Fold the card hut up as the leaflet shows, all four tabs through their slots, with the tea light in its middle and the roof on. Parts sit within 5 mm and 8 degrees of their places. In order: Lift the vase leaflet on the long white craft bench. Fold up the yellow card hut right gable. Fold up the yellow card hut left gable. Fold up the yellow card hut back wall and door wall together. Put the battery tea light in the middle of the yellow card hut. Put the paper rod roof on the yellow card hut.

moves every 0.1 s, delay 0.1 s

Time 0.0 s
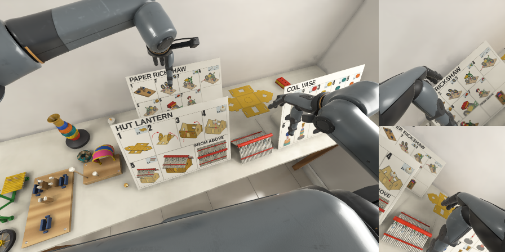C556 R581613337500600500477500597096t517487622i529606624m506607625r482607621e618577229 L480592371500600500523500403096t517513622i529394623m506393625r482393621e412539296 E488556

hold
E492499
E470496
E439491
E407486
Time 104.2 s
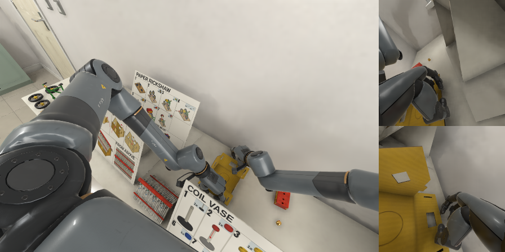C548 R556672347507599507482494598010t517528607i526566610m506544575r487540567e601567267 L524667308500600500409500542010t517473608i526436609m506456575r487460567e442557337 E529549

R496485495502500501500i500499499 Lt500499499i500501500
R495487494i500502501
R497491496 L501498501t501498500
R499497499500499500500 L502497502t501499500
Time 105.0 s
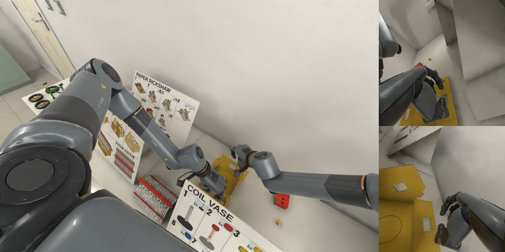C548 R556667347507599508475494597009t517528607i526564609m506544575r487540567e602562268 L523667308500600500409500542009t517472608i525436609m506456575r487460567e442557337 E529549

R506508509499487497500 L493509492
R508510510500484498500 L493511491
R508508507501482499500 L495508493
R505505504502482498500 L498505496
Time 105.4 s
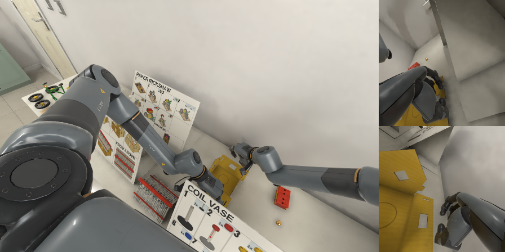C548 R558670350510599508455497589009t517528607i526564609m506544575r487540567e601566268 L521671304500600500409500542009t517472608i525436609m506456575r487460567e440561336 E529549

R502505503502486498500 L501504498502502499500
R499505503502489498500 L502506498503504498500
R497506503502491497500 L502507498503505498500
R497506503502492497500 L502506498503505498500
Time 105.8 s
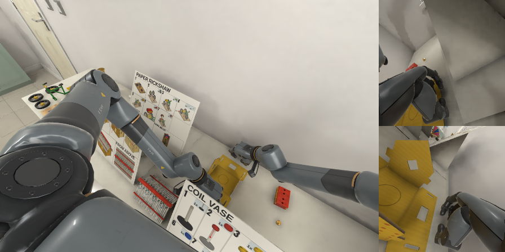C548 R559673352512598514436497577009t517528607i526564609m506544575r487540567e600570267 L521674304502600503411501546009t517472608i525436609m506456575r487460567e440564335 E529549

R498505502501494498500 L502504498502503498500
L501502499501501499500
hold
hold
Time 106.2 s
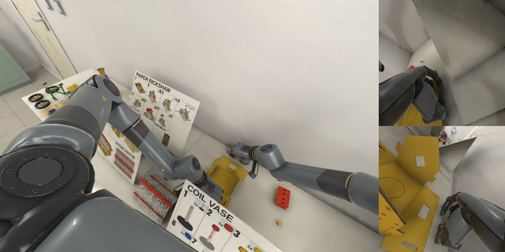C548 R558674353513598516432497573009t517528607i526564609m506544575r487540567e599572267 L522675303504600505413501549009t517472608i525436609m506456575r487460567e440566335 E529549

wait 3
L500499499
R500500499
hold
hold
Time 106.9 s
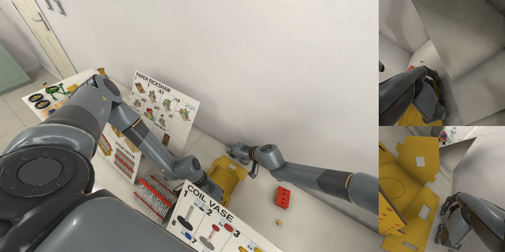C548 R558674353513598515432497574009t517528607i526564609m506544575r487540567e599572267 L522675303504600505413501549009t517472608i525436609m506456575r487460567e440566335 E529549

hold
R499494499499505501500 L497501500501498499500
R499489497498511501500 L494501501501497498500
R499490497498514500500 L494501501
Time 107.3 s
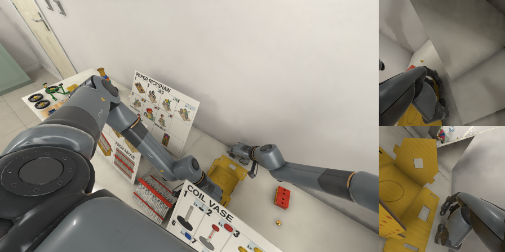C548 R558671352513598512440498580009t517528607i526564609m506544575r487540567e599568268 L520675303506600506411502546009t517472608i525436609m506456575r487460567e437567334 E529549

R499496497497516501500
R500500498496517501500e490483513 L500500500
R501501499496518501500
R500500499496518501500
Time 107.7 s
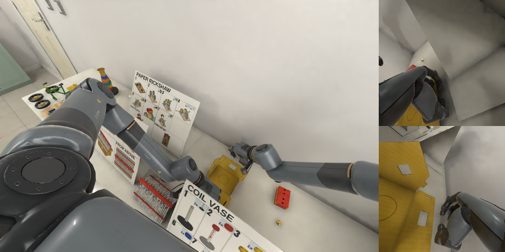C548 R558671351513599504460501592009t517528607i526564609m506544575r487540567e596561273 L520675303506600506411502546009t517472608i525436609m506456575r487460567e436567333 E529549

R499500498497517501500
R499504497497515500500
R500510496497513500500e493506504
R500511498498508500500e498512499
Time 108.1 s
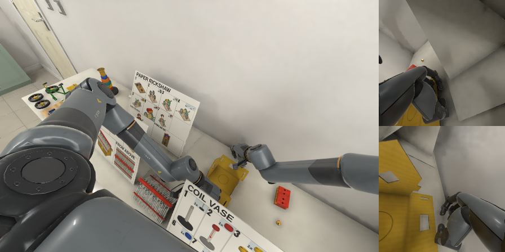C548 R558673349512599496483506598009t517528607i526564609m506544575r487540567e593559276 L520675303506600506412502547009t517472608i525436609m506456575r487460567e436567334 E529549

R499510499
R500505500
R500502499
hold
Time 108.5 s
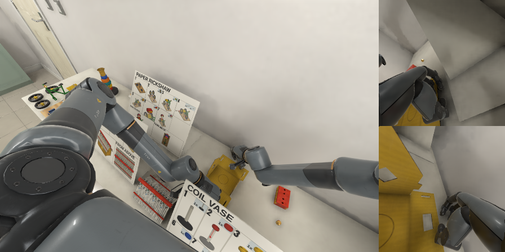C548 R558675349512599496485506599009t517528607i525564608m506544575r487540567e592562275 L520675304506600506411502546009t517472608i525436609m506456575r487460567e436567334 E529549

hold
R496501495i500501501 L503501502500499500500
R493500491500499500500 L506501504
R494498493502499501500i500501501 L504500504
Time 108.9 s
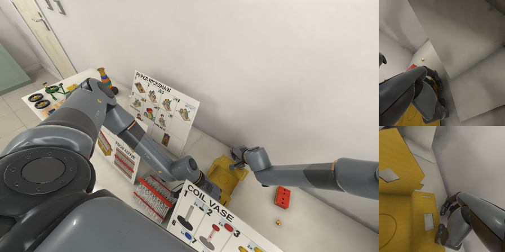C548 R557675347512599496485506599010t517528607i526565609m506544575r487540567e593562275 L521675304506600506411502546009t517472608i525436609m506456575r487460567e437568334 E529549

R497496496504499502500
R498494497507498503500 L501500502
R498492497510498504500i500497499
R498489495508499504500i500496498
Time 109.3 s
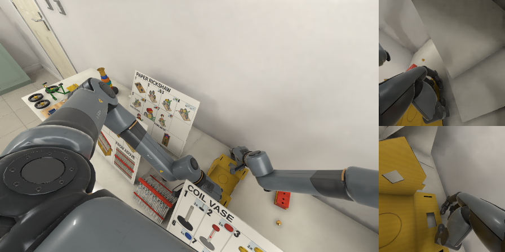C548 R556672347508599506484495599011t517528607i526567610m506544575r487540567e600566268 L522675304506600506411502546009t518472608i525436609m506456575r487460567e437568334 E529549

R497487494504499503500i500495498 Li500499500
R494486493 Lt499500500
R492487492i500494497 L500500503
R493492493i500493497 L500500503t498500500
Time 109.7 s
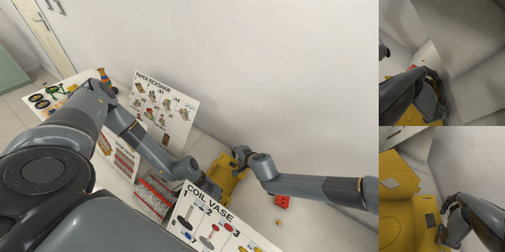C548 R555665345506599510484491598011t517528607i526567610m506544575r487540567e604564265 L521675304506600506411502546009t518471607i526435609m506456575r487460567e437568334 E529549

R495498495500498500500 L500500503
R499503499498495499500i500492497e497495504 L500500502
R502505503497492498500 L499500501
R505503507497491497500i500500501 L497500498i500501500
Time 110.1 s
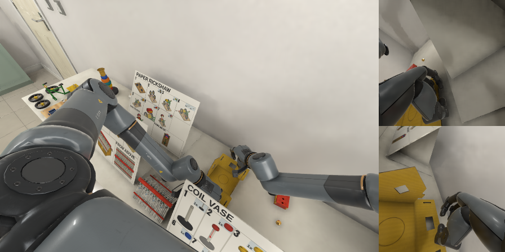C548 R555667346507599509478493597008t517528607i525560607m506544575r487540567e603562267 L521675304506600506411502546009t517471607i526435609m506456575r487460567e436568334 E529549

R505505506497490497500i500504501 Lt501500500
R507507509498487497500 L499499498500503501500
R508510510500484498500i500503501 L500499498499505502500
R508508508501483499500 L500500500499504501500
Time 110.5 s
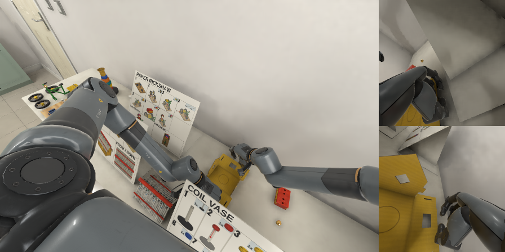C548 R558670349510599508459497591009t517528607i525564608m506544575r487540567e601563269 L521675303505600506413501549008t517471607i525436609m506456575r487460567e439566334 E529549

R505506504501482499500
R501504503502485498500
R498505502502489497500
R498506503502491497500
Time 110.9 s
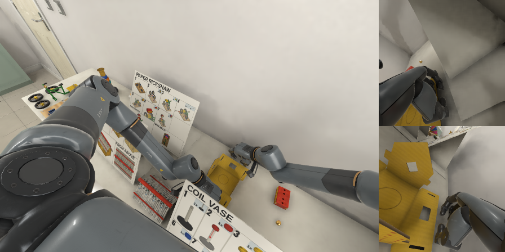C548 R559672351511599512440497580010t517528607i526564609m506544575r487540567e601568267 L520675303505600505414501550008t517471607i525436609m506456575r487460567e439566335 E529549

R498506503502492498500
R499505502502494498500
hold
hold
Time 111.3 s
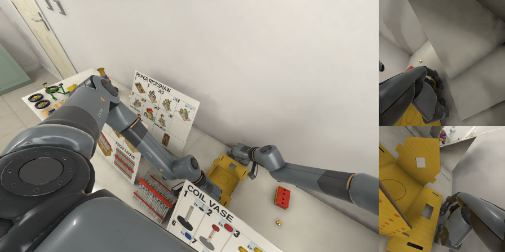C548 R558674352513598516433497574010t517528607i526564609m506544575r487540567e599572266 L520675303505600505414501550008t517471607i525436609m506456575r487460567e438566334 E529549

hold
R499502498500499500500 L503501502
R498502497 L505501504500499500500
R498499497 L505498504
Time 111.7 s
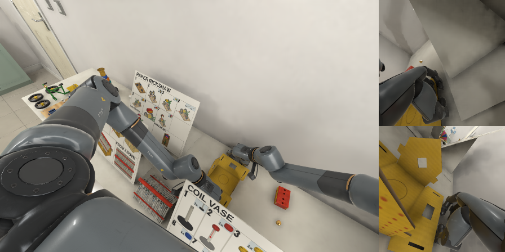C548 R558675351513598516433497574010t517528607i526564609m506544575r487540567e600572266 L522675304505600505413502550008t518471607i525436609m506456575r487460567e439566335 E529549

R498494498 L503494503i500499500
R496490496499500501500 L503489504501500500500t499500500
R495486494498500502500 L504484506502500499500
R493484491497500502500 L507483509503500498500
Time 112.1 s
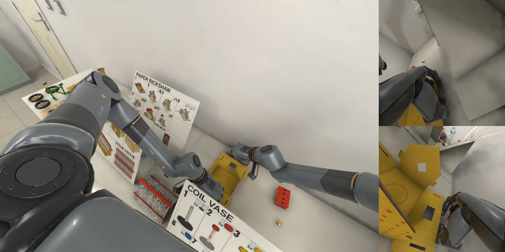C548 R556669350511598514433497574010t517528607i526564609m506544575r487540567e601568267 L523670306506600507413502550009t519471607i526436609m506456575r487460567e440562336 E529549

R491484489497499502500 L509483512503500498500t497501500
R489487487497499502500 L510485514503500498500
R488491487497500502500i500499499 L511489515503500498500
R489494487497500502500 L511492515502500498500t497501501
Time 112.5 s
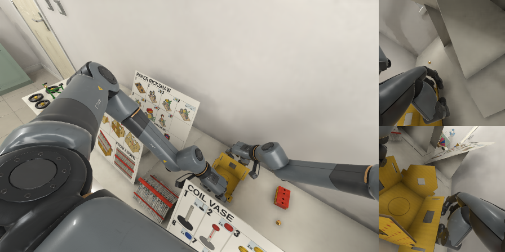C548 R553664346509599511433498574010t517528607i526564609m506544575r487540567e603559268 L527665310508599511413502550009t518471607i526435609m506456575r487460567e441558337 E529549

R490495488498499502500 L510494513502500498500
R491497489498499501500 L509495511
R492497490498500501500t500501500 L508497510501500499500
R492499490 L507499509501500499500
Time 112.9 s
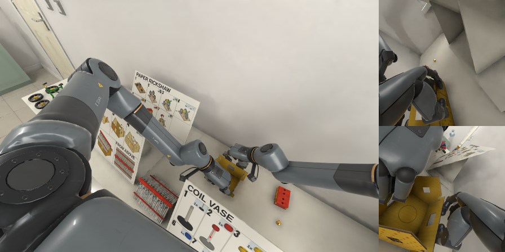C548 R549662341507599508433499574009t517528607i525564608m506544575r487540567e604556267 L531662315510599513413502550010t516472608i526435609m506456575r487460567e442556337 E529549

R493499492 L506499508
R496499495i500500501 L504499505
Ri500501501
Rt501500500 Lt499499500
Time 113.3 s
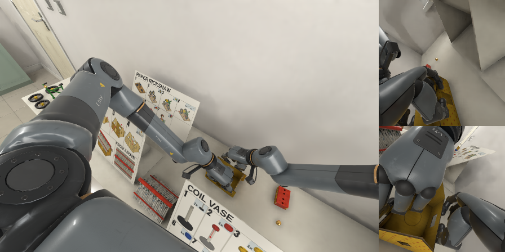C548 R548662339507599508433499574009t517529607i526564609m506544575r487540567e604555267 L532662317511599513413503550010t517472608i526435609m506456575r487460567e443556337 E529549

hold
Rt501499500 L501500502
hold
L501500501
R500501502 L499500498
R503498505 L496498496i500501500
R505487507 L492488496
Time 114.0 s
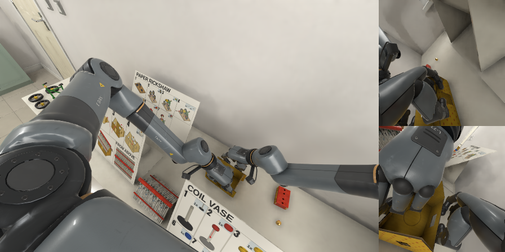C548 R548662339506600508433499574010t518528607i526564609m506544575r487540567e604555267 L531662316511598514413503550009t516472608i526436609m506456575r487460567e442556337 E529549

R506476508500500500500 L489476496
R507467508 L484467497t501500500
R508464509 L481464499
R505475506 L487476500
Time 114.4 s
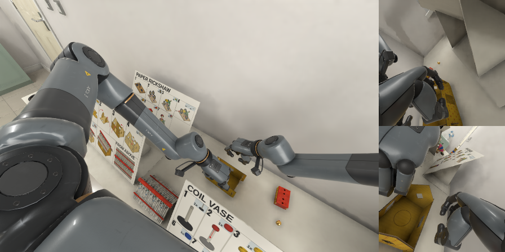C548 R551647344506599508433498574010t518528607i526565609m506544575r487540567e604544268 L524647316511598514413503550008t517471608i525436609m506456575r487460567e435544336 E529549

R502490502 L495490500
R501498501 L499498500
hold
hold
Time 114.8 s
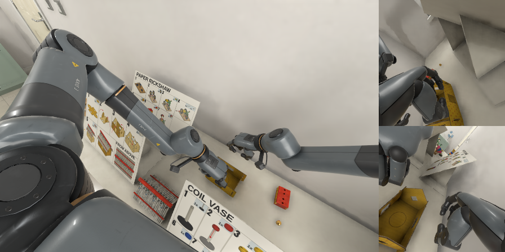C549 R551646344506600508433499574010t518528607i526565609m506544575r487540567e603541267 L523646315511598514413503550008t517471608i525436609m506456575r487460567e434541335 E529549

hold
R503492496498507500500t499497500i500503500 L499494503499493501500t500503500i500497500
R506485492497514501500t499492502i501508500 L498488507498487502500t500509500i501491500
R508482490496517501500t499488501i501513500 L498485508498485502500t500513500i501486500
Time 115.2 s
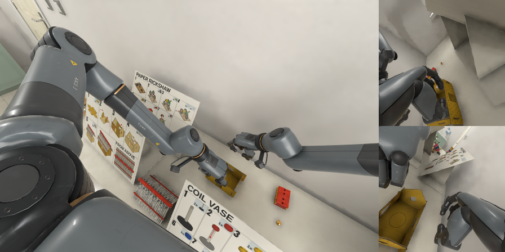C549 R553643342506600505441500580014t517525608i526567609m506544575r487540567e603536267 L523644317508599513409502541013t517474608i526433609m506456575r487460567e433538334 E529549

R508482489496517500500t500484507i501516507 L498485508498484502500t500514507i501483508
R507482490496517500500t500483512i501518515 L498485509498484502500t500516513i501482515
R507483491495517500500t500481514i501518514 L497486509497484502500t500518514i501482514
R508482491495517501500t500483509i501514508 L498486509497484502500t500519509i501487508
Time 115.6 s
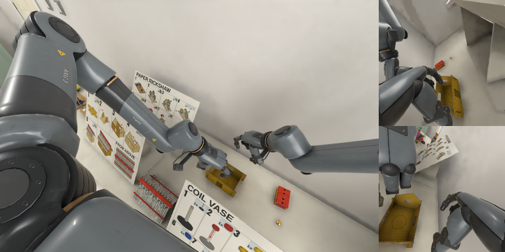C548 R556635338505600496463505593045t517505620i528590623m506544575r487540567e600522266 L522637321502599510402500518044t517493620i528410623m506456575r487460567e431531332 E529549

R508482491496516501500i501509502 L499486510498485502500i501491502
R509482490496516500500 L499487510498485502500
R509483490495517500500t500498500 L499485511498485502500
R509483491495517500500e483473495 L499479518498485502500
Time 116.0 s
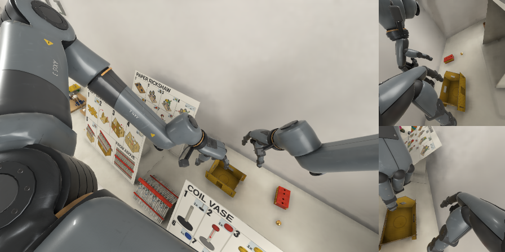C548 R560628333502599489488511599061t517494624i528599625m506544575r487540567e594510264 L521631325498600506400498495061t517506623i528401625m506456575r487460567e431525330 E529549

R510482491496516500500e487476492 L500473525498484502500
R514479488497514500500e493476485 L501469530498484502500e503469487
R519475484497511500500e498476478 L501468532498485503500e501473487
R525471481498508500500e507478469 L502468532498485503500e501476487
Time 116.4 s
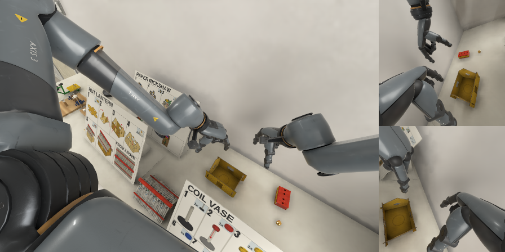C548 R566618327499599484509516598062t517494624i528599625m506544575r487540567e592500257 L521619337494600501404494472061t517506623i528401625m506456575r487460567e431512325 E529549

R528468480498505500500e515482461 L502468532498485503500e504477488
R530468479498504500500e519488456 L502468532498485502500e504480489
R531468479498504500500e519492453 L502468533499485502500e501487492
R532469480498505500500e518498452 L502468533498485503500e497496497
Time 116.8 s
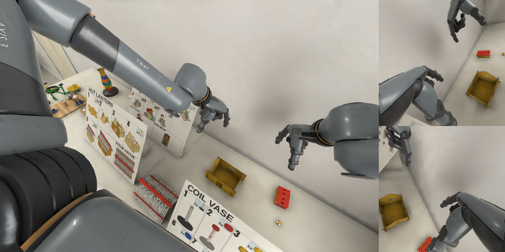C548 R579604319497598482517518597062t517494624i528599625m506544575r487540567e600494238 L521605352491600496414491451061t517506623i528401625m506456575r487460567e432504320 E529549

R530470481498504500500e521506452 L501470532498486503500e494505501
R523477485499503499500e519511461 L500477524498489502500e494508503
R515485490499502499500e514512474 L500485516499492501500e496506503
R508492495e507507488 L500492508e499503502
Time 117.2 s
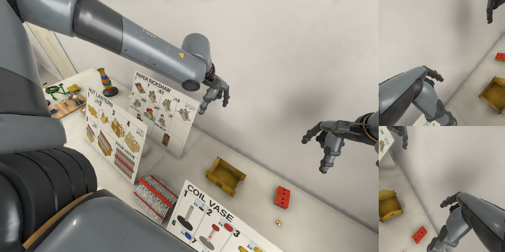C548 R589594312495598481522519596062t517494624i528599625m506544575r487540567e608498221 L521594362490599491423487437061t517506623i528401625m506456575r487460567e430507321 E529549

Re502502497 Le500501501
hold
hold
L500500500
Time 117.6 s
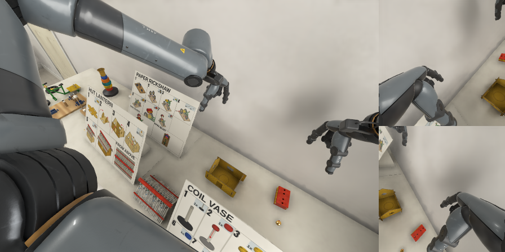C548 R590594311496598480522520595062t517494624i528599625m506544575r487540567e609499220 L521594363490599491424486436061t517506623i528401625m506456575r487460567e430507321 E529549

B499500504
B497500511
B495500521
R498499500 L498500500 B492500530
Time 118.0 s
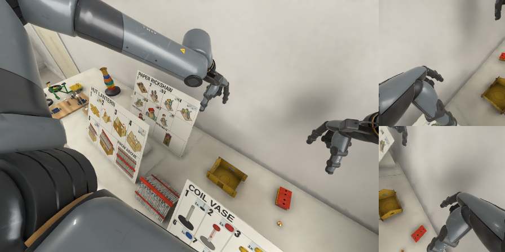C548 R590594311496598480522520595062t517494624i528599625m506544575r487540567e608499220 L521594363489599491424486436061t517506623i528401625m506456575r487460567e429507321 E529549

L497500500 B490500537
R498499500 B488500544
B487499550
R499500500 L499499499 B485499557
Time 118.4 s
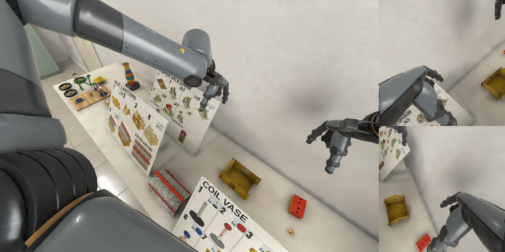C548 R590594312496598480522520595062t517494624i528599625m506544575r487540567e609499220 L521594363490599491424487436061t517506623i528401625m506456575r487460567e430507321 E529549

L499499499500499500500 B483499562
B482499568
L499499499500500500500 B481499572
L499500500 B480498576
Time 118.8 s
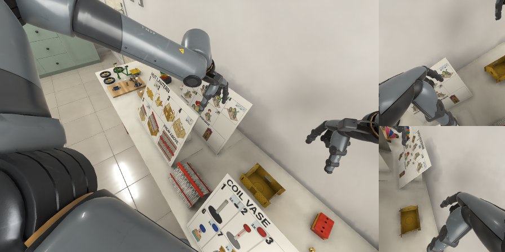C548 R590594312496598480522520595062t517494624i528599625m506544575r487540567e609499220 L521594363490599491424486436061t517506623i528401625m506456575r487460567e429507321 E529549

B479498579
B478498581
B478498581
B478498582
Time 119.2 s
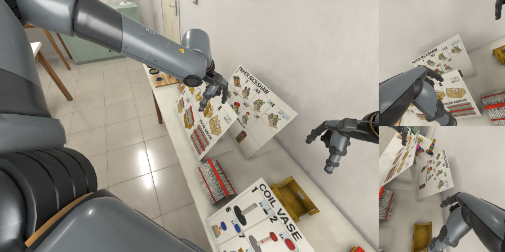C548 R590594312496598480522520595062t517494624i528599625m506544575r487540567e609499218 L521594363490599491424486436061t517506623i528401625m506456575r487460567e433507324 E529549

B478498582
B478498580
B479498577
B480498574
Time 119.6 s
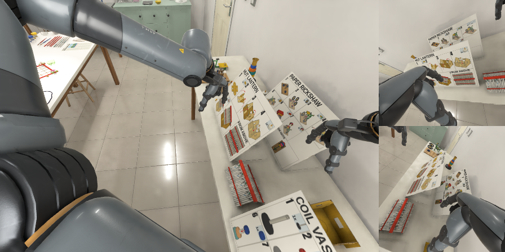C548 R590594312496598480522520595062t517494624i528599625m506544575r487540567e609499220 L521594363490599491424486436061t517506623i528401625m506456575r487460567e429507321 E529549

B481498571
B482498567
B483499562
B485499555
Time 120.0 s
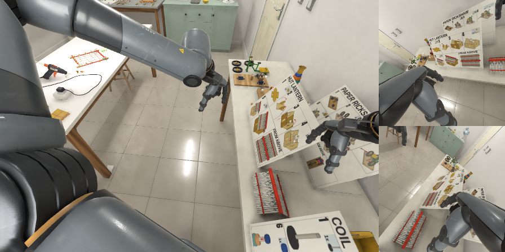C548 R590594312496598480522520595062t517494624i528599625m506544575r487540567e609499220 L521594363490599491424486436061t517506623i528401625m506456575r487460567e429507321 E529549

B486499550
L502500499 B488499545
B490499537
R501500500 L501500500 B493499528
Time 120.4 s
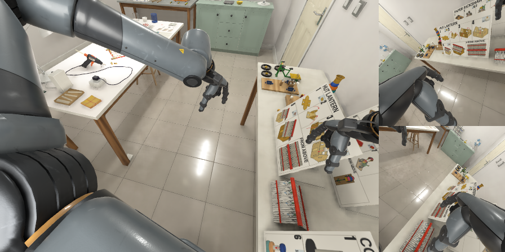C548 R590594312496598480522520595062t517494624i528599625m506544575r487540567e609499220 L521594363490599491424487436061t517506623i528401625m506456575r487460567e431507322 E529549

L502500501 B495499521
B497499514
R502500499 L502500500
hold
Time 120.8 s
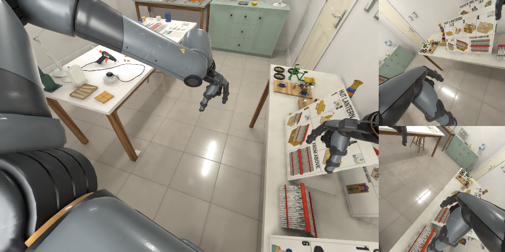C548 R590594312496598480522520595062t517494624i528599625m506544575r487540567e609499220 L521594363490599491424486436061t517506623i528401625m506456575r487460567e430507321 E529549

hold
hold
hold
B500500500
B504500502
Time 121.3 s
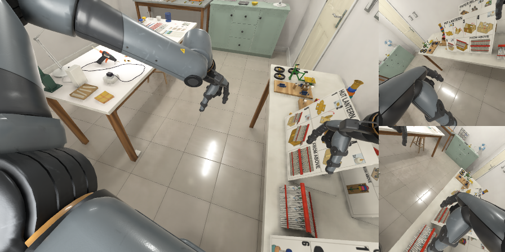C548 R590594311496598480522520595062t517494624i528599625m506544575r487540567e609499220 L521594363490599491424486436061t517506623i528401625m506456575r487460567e430507321 E529549

B510500504
B517500509
B524500515
B531501520
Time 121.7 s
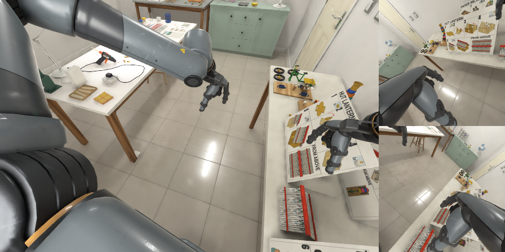C548 R590593312496598481522520596062t517494624i528599625m506544575r487540567e609499221 L521594363490599491424487436061t517506623i528401625m506456575r487460567e430507322 E529549

B537501523
L499501502 B543502524
B549502526
B554502528
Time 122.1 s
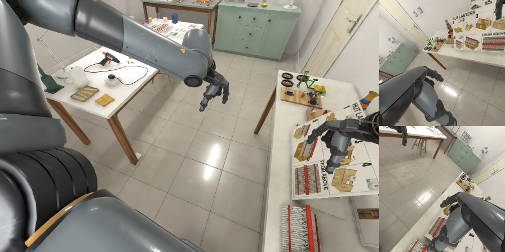C548 R590594312496598481522520596062t517494624i528599625m506544575r487540567e610499224 L521594363490599491424487436061t517506623i528401625m506456575r487460567e430507324 E529549

B558502528
R500501502 B562503530
B565503531
B567503530
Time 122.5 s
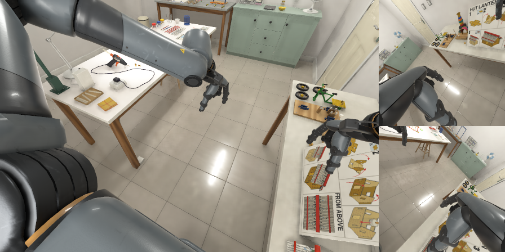C548 R590594312496598480522520595062t517494624i528599625m506544575r487540567e610499225 L521594363490599491424486436061t517506623i528401625m506456575r487460567e430507324 E529549

B569503529
B569503530
B569503529
B568502528
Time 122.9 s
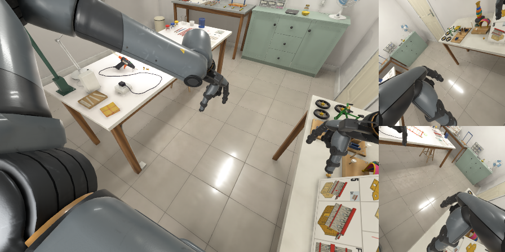C548 R590594312496598480522520595062t517494624i528599625m506544575r487540567e610499225 L521594363490599491424486436061t517506623i528401625m506456575r487460567e430507324 E529549

B566502527
B564502527
B561502527
B557502525
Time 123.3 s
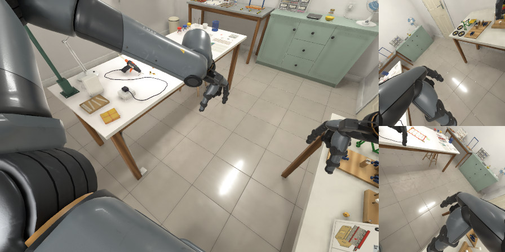C548 R590594312496598480522520595062t517494624i528599625m506544575r487540567e610499224 L521594363490599491424486436061t517506623i528401625m506456575r487460567e430507323 E529549

B553502523
B548502520
B542501517
R500499497 L500499498 B537501514
